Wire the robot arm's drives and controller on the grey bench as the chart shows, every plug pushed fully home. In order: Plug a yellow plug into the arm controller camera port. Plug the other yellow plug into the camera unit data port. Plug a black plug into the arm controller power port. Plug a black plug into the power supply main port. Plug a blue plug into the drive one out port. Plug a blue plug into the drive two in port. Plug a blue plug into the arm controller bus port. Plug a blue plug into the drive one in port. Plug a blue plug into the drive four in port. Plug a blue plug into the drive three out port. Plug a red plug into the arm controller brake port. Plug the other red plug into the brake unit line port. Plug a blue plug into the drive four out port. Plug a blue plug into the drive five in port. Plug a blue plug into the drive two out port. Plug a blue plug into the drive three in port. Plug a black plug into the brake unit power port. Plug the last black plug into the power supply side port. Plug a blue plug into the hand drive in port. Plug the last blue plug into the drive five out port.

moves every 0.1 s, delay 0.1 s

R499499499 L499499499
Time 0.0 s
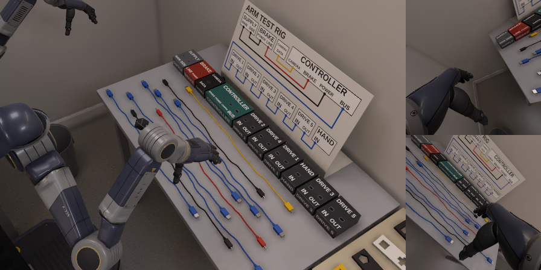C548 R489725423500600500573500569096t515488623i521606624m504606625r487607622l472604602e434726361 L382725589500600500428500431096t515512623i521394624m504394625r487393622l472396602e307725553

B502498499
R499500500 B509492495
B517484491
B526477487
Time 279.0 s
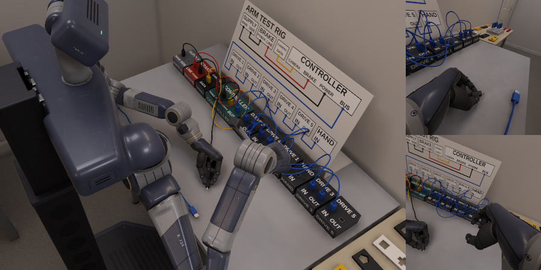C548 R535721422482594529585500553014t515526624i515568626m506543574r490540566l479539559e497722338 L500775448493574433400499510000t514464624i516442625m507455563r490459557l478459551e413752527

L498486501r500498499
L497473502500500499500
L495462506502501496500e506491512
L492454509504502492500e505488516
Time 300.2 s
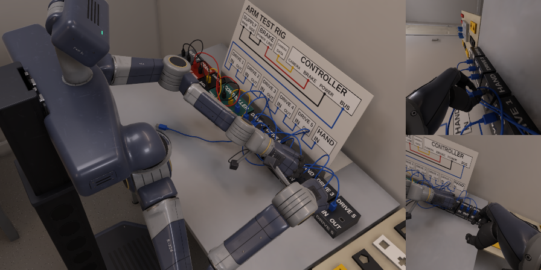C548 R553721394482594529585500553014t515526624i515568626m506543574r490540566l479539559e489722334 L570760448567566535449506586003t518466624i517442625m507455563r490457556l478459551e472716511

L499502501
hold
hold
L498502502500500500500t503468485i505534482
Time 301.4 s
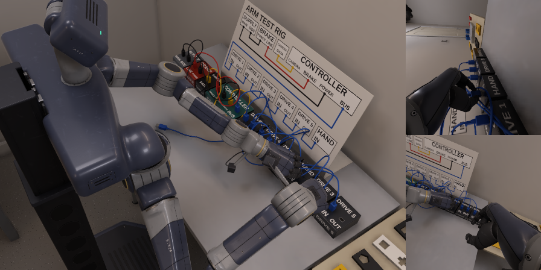C548 R552721394482594529585500553014t515526624i515568626m506543574r490540566l479539559e489722334 L569762448573563527452519586001t513463623i515440626m507455563r490457556l478459551e466725513

L500513506500499501500
hold
hold
L501503501507499505500t509470485i508540479
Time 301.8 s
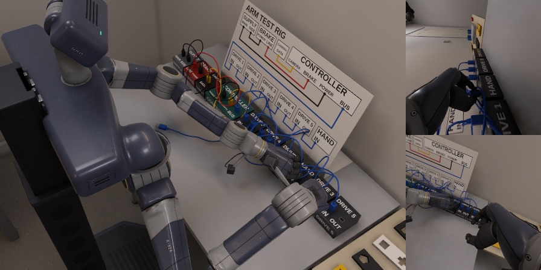C548 R553721394482594529585500553014t515526624i515568626m506543574r490540566l479539559e489723334 L569764448574562526453521586000t510461622i515438626m507455563r490457556l478459551e465728513

L503499497513499508500t508479491i506532485m500500502r500501502l500500501e524464491
L502499498510499506500t505497499i502511496m500501503r500501504l501502505
Lt503509501i499495499m500501509r500504507
Lt503510502i499492500m500501505r500502507l501501506
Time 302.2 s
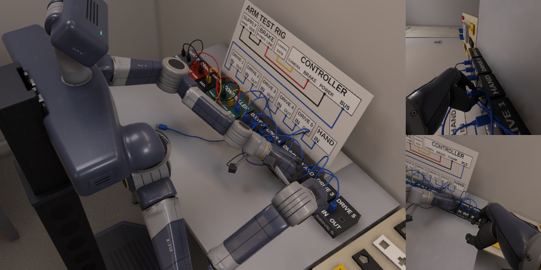C548 R553721394482594529585500553014t515526624i515568626m506543574r490540566l479539559e489723334 L569763448569564534451507587002t513465623i516440626m507455565r490458558l478459553e471719511

L499500501t502510501i499491500
Lt501505501i500495500m500500502r500499503l500500503
Lt500503500i500499500r500500502
L498498499t500501500
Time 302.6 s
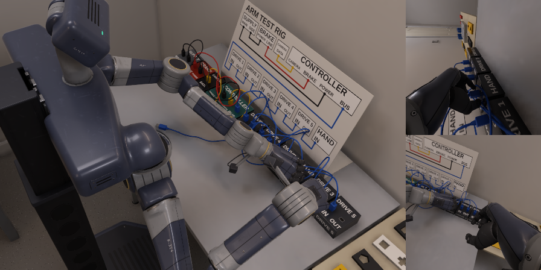C548 R553721394482594529585500553014t515526624i515568626m506543574r490540566l479539559e489723334 L570764448569564535450506587016t515475624i515431625m507456571r490460565l479461559e471718511

Lt500499500i500501500m499500502
L498499500
Lm500500502
hold
hold
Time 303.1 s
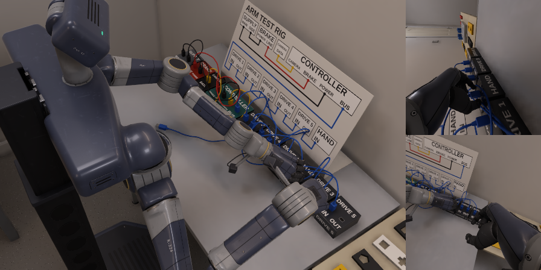C548 R553721394482594529585500553014t515526624i515568626m506543574r490540566l479539559e489723334 L569763448569564535450506587015t515474624i515432625m506457574r490460566l479461559e471718511

L493492497
L487483494
L484474493498498499500
L483468493495496498500
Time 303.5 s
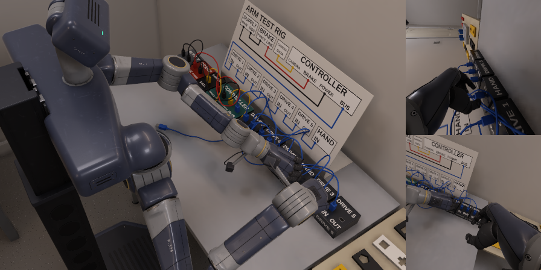C548 R553721394482594529585500553014t515526624i515568626m506543574r490540566l479539559e489723334 L566759446569564534450507586015t515474624i515432625m507457574r490460566l479461559e471717512

L483462494492494495500
R497500503499499501500 L482459497489492493500e495506505
R487504518498496503500 L478463504487490493500e491510509
R476508534496493505500 L475467511486490493500
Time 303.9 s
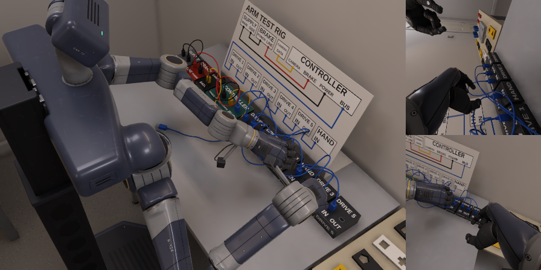C548 R552721395480594528584501554014t515526624i515568626m506543574r490540566l479539559e489722334 L558742444570563532443523579015t515474624i515432625m507457574r490460566l479461559e469719515

R471510542494492507500e516496505 L473471518485491493500
R470510543494492507500e520493508 L471475522485492494500
R470511541495491508500e523495511 L468480527486492495500
R471511540496491508500e525495514 L466484531485492495500
